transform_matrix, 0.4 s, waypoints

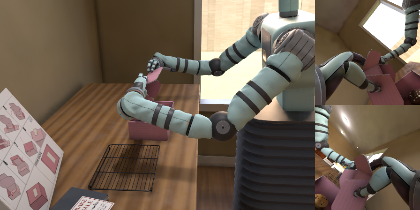R 540 -93 997, 6 84 -54, 4 54 84, 66, tips 12 0 105, 18 79 106, 3 79 105. L 543 87 998, 3 -84 -55, -2 55 -84, 66, tips 12 0 105, 18 -79 105, 3 -78 106. Base. Camera 327 1194 1378, 14 -92 -37, -99 -14 -3
right matrix: -0.997 0.038 0.062 0.540 0.073 0.543 0.837 -0.093 -0.002 0.839 -0.544 0.997; gripper: 0.066; thumb: 0.012 0.000 0.105; index: 0.018 0.079 0.106; middle: 0.003 0.079 0.105
left matrix: -0.999 -0.020 0.033 0.543 -0.038 0.548 -0.836 0.087 -0.001 -0.836 -0.548 0.998; gripper: 0.066; thumb: 0.012 0.000 0.105; index: 0.018 -0.079 0.105; middle: 0.003 -0.078 0.106
base: 0.000 0.000 0.000

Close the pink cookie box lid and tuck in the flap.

right matrix: -0.997 -0.043 -0.066 0.508 -0.078 0.548 0.833 -0.093 0.000 0.835 -0.550 0.977; thumb: 0.013 0.000 0.105; index: 0.018 0.078 0.105
left matrix: -0.994 0.060 -0.089 0.511 0.107 0.551 -0.827 0.088 0.000 -0.832 -0.555 0.977; thumb: 0.013 0.000 0.105; index: 0.018 -0.079 0.106; middle: 0.003 -0.079 0.105
